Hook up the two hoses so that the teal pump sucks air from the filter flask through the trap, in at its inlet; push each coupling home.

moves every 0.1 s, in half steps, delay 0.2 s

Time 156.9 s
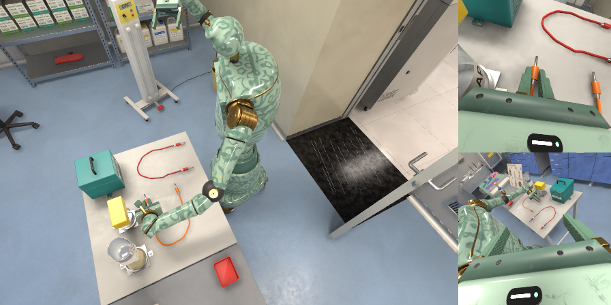C557 R438667525487546412404518523110e480697604 L416787363464558573590500544014e503736350

L522458476502462502500
L525462470502462502500
L525466466502460500500
L525468462500460500500
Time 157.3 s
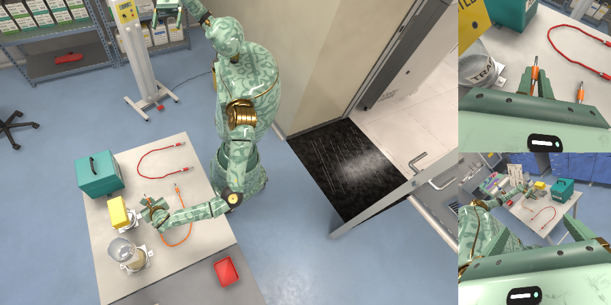C557 R438667525487546412404518523110e480697604 L421778359446558561575500566014e522735346

L525470460500460502500e566492501
L525474458500462502500
L527478455502462500500
L525482452500460500500
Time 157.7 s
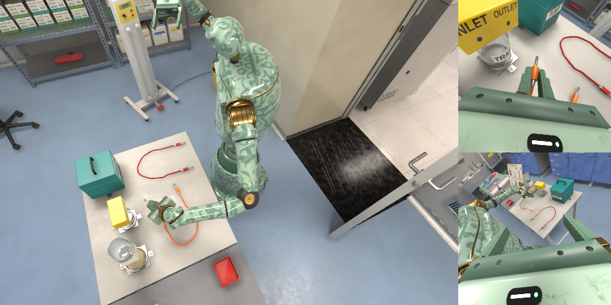C557 R438667525487546412404518523110e480697604 L426771351430557543552500585014e536732345

L525484450500460500500
L525484450500460500500
L523486448500460500500
L523488446500460500500e528512517
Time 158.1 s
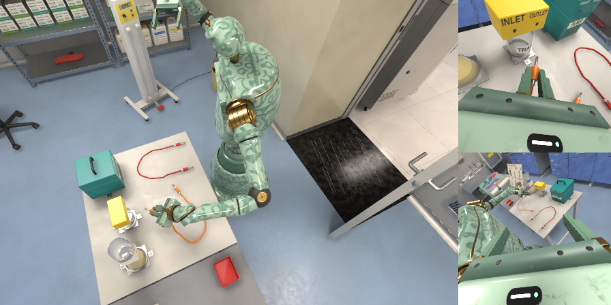C557 R438667525487546412404518523110e480697604 L431767341421557521526500597014e546731347

L523490444500460500500
L521492442500460500500
L517492442500460500500
L515494442500460500500
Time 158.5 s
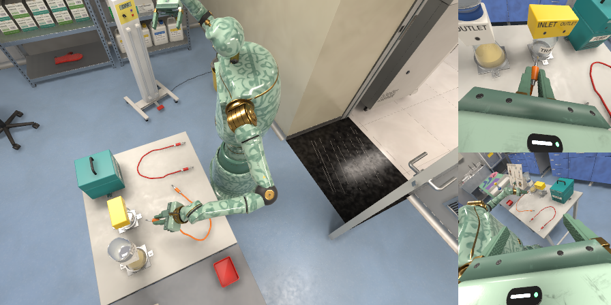C557 R438667525487546412404518523110e480697604 L437765328418557495494500600014e551733350

L513496442500460500500
L507500442500464500500
L499502446500470500500
L487504456500482500500
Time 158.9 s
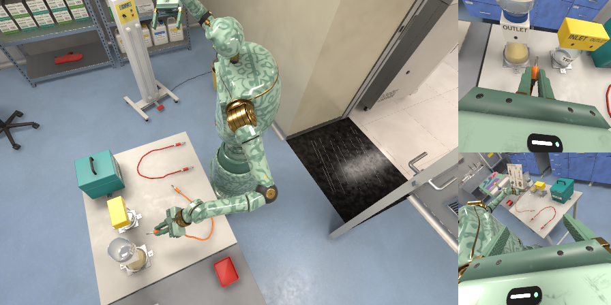C557 R438667525487546412404518523110e480697604 L439763317422557475469500595014e550738353

L481504468
L484502482500498500500
hold
hold
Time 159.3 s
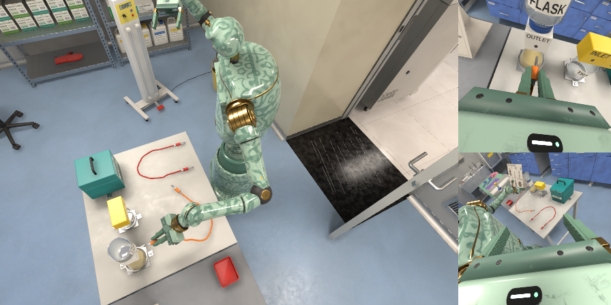C557 R438667525487546412404518523110e480697604 L436764308425557466459500591014e545739351

hold
hold
hold
L500502502
hold
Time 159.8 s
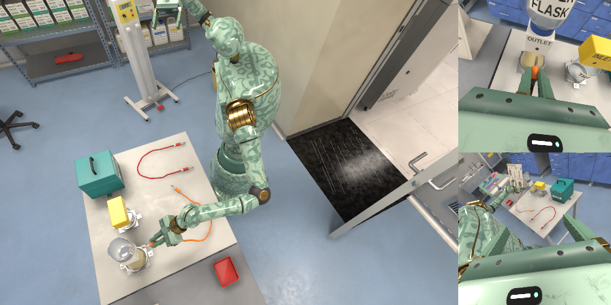C557 R438667525487546412404518523110e480697604 L436764308425557466459500591014e544739351

hold
hold
L498496496
L496494490
L492496490
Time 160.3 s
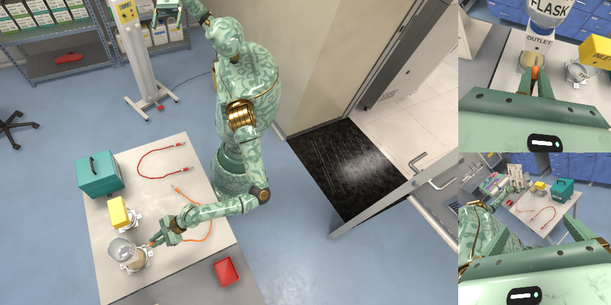C557 R438667525487546412404518523110e480697604 L435765308425557466459500591014e544739351

L488498492
L486498494
L484498494
L484498492
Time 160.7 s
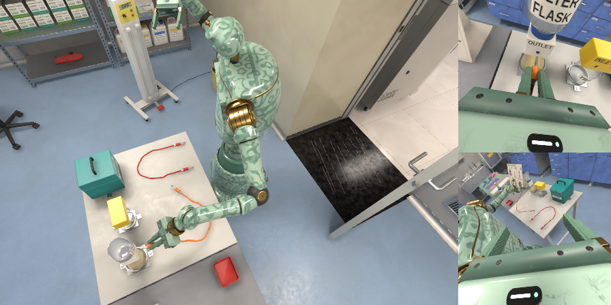C557 R438667525487546412404518523110e480697604 L433764306425557466459500591014e542738350

L486498492
L488498494
L490498496
hold
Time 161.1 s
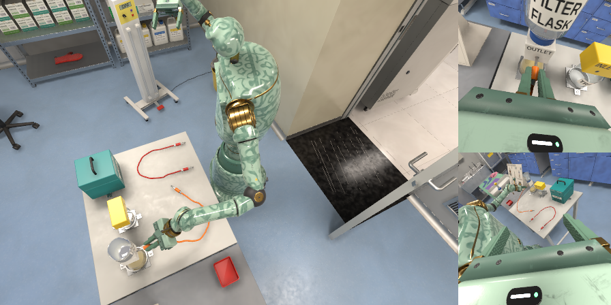C557 R438667525487546412404518523110e480697604 L430764305425557467459500591014e538738349

hold
L500498500
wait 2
L494498496
L486498494
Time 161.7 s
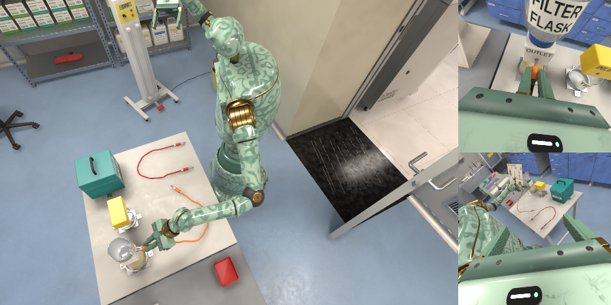C557 R438667525487546412404518523110e480697604 L429764304425557466459500591014e538737348

L484498492
L482498490498500502500
L482498490
L482498490
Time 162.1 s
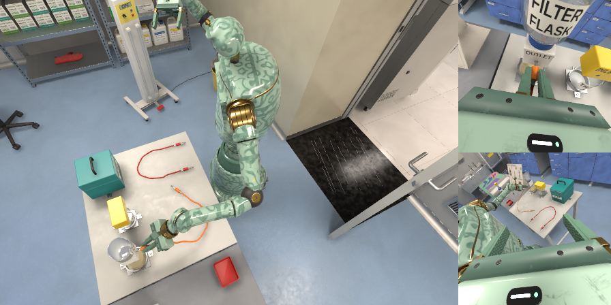C557 R438667525487546412404518523110e480697604 L427764304425558467459499591014e535737348

L478498488
L476498488
L478498488
L484498492
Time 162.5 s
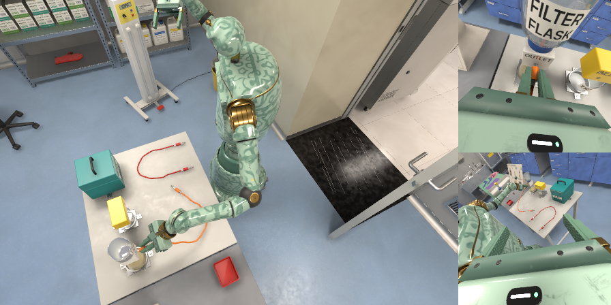C557 R438667525487545412404517523110e480697604 L425764303425558467459500591014e532737347

L488498492
hold
hold
hold
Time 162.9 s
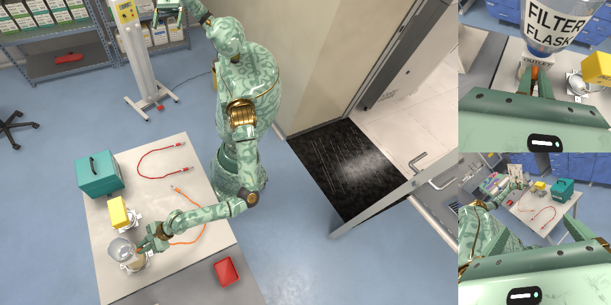C557 R438667525487545412404517523110e480697604 L424764302425558467459500591014e532736347

L496498496
L504496500
hold
L502496502
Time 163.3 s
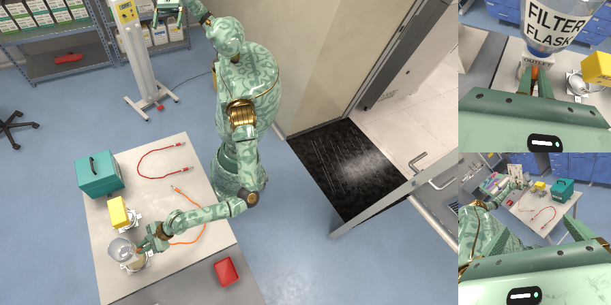C557 R438667525487546412404518523110e480697604 L424764302425557467459500591014e532737347

hold
hold
L502496500498500500526
hold
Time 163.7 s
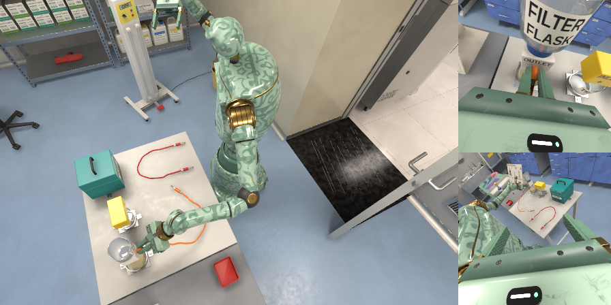C557 R438667525487546412404518523110e480697604 L424764302425557466459500591014e532737347

L504498502
hold
hold
L500500500
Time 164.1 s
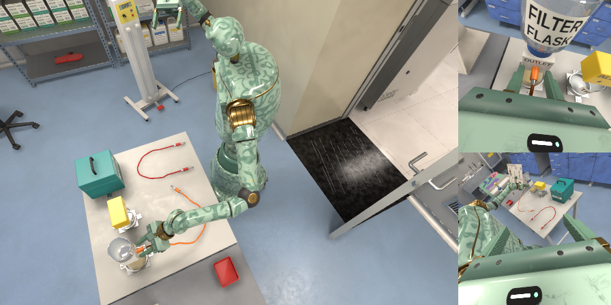C557 R438667525487546412404518523110e480697604 L424764302425557466459501591040e533737347

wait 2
L514484510
L528468525502502500500
L539460545502512498500
L545462565504524494500
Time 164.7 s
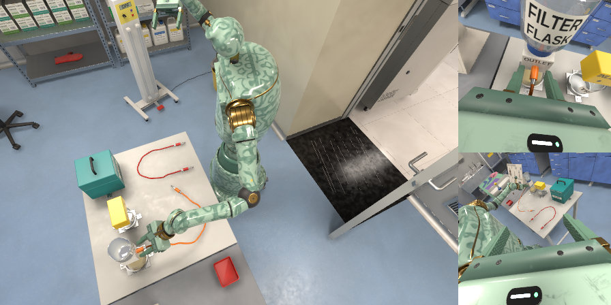C557 R438667525487546412404518523110e480697604 L427761305425557466459500591040e536736347

L544474581504532490500
L542484589504536488500
L538494593502538488500
L536502595502538488500
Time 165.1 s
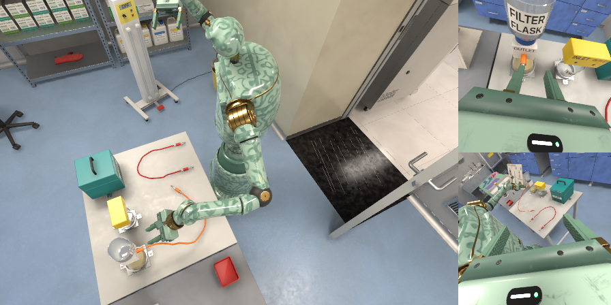C557 R438667525487546412404518523110e480697604 L437755320423562483478500598040e548730347

L536510597502538488500
L534516597502540488500
L532522597500540486500
L530528595498538486500
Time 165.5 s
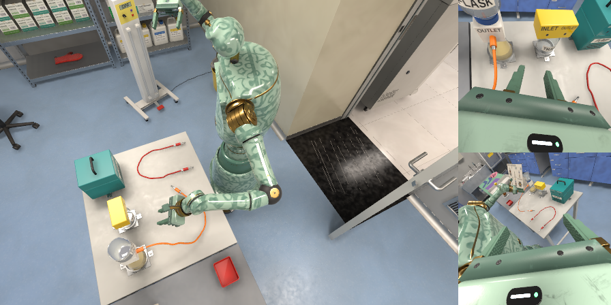C557 R438667525487546412404518523110e480697604 L444757340427568504505500600040e555727348

L528532593498538488500
L526538591498538488500
L524546586498538488500
L522554582496538488500
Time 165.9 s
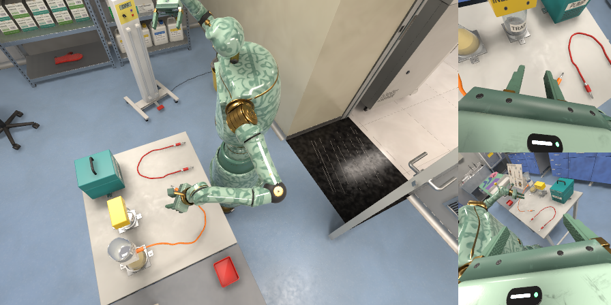C557 R438667525487546412404518523110e480697604 L450762356435574519529501596040e557724348

L517560572496536490500
L511562558496532490500
L505556538498520494500
L500544520498508498500
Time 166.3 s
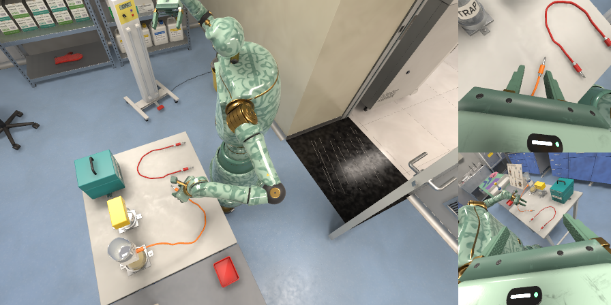C557 R438667525487546412404518523110e480697604 L454774373448579532553500585040e552722345

L500526508
L500508502
hold
hold
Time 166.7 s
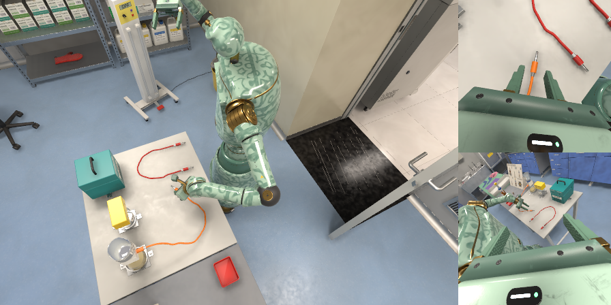C557 R438667525487546412404518523110e480697604 L454782377452581534558500581040e550723344

hold
hold
L500498500
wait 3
L494516506500502500497
L488534510500502500492
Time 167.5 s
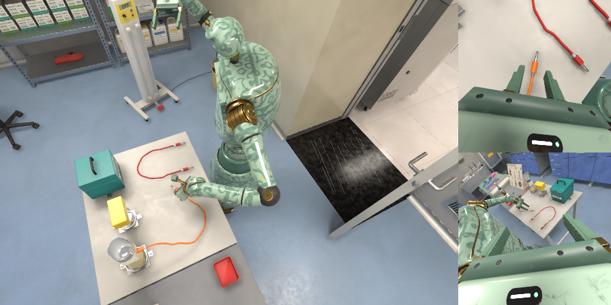C557 R438667525487546412404518523110e480697604 L454782377452581534558500582040e550723344

L486540510
L490536510500500500496
L494528506
L498522504
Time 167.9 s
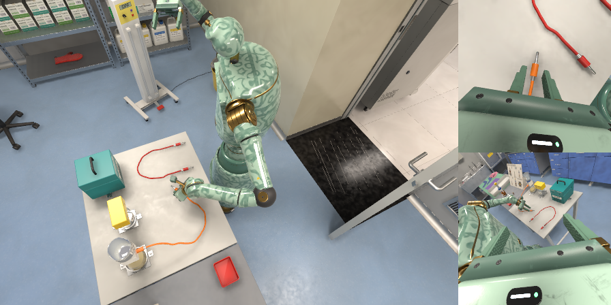C557 R438667525487546412404518523110e480697604 L451790379452581535559500581028e546726344

L500512502
L500504500
hold
L500498500500500500495
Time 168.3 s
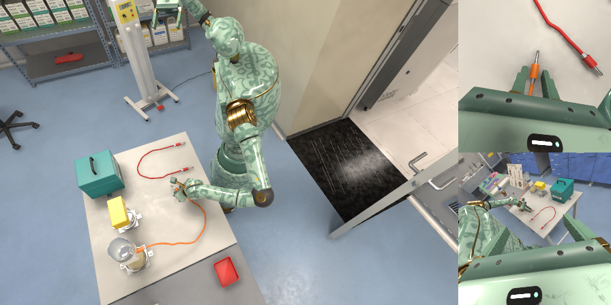C557 R438667525487546412404518523110e480697604 L451792379452581535559500581028e545728345

hold
hold
L500500500
hold
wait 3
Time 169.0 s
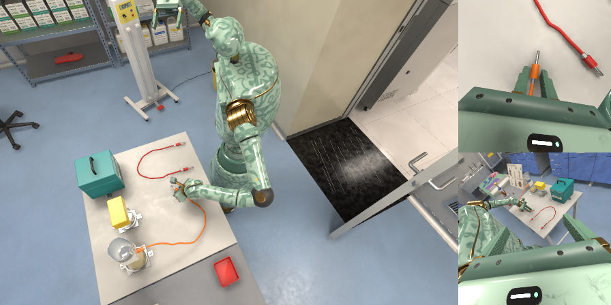C557 R438667525487546412404518523110e480697604 L451792379452581535559500581023e545728345

L502500500500500500477
hold
hold
L500500500
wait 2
L506478502500498500500
L510456502500494500500
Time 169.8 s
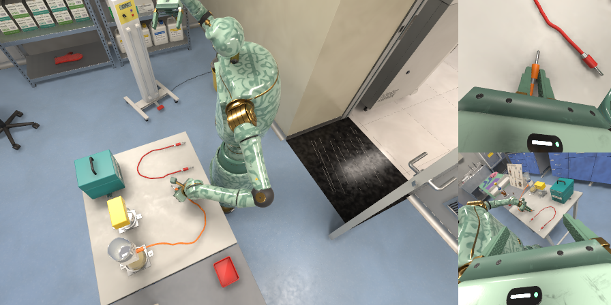C557 R438667525487546412404518523110e480697604 L451792379452581535559500581015e545728345

L512440500500484500500
L510434494500472500500
L504432486500466500500
L498432476500464500500
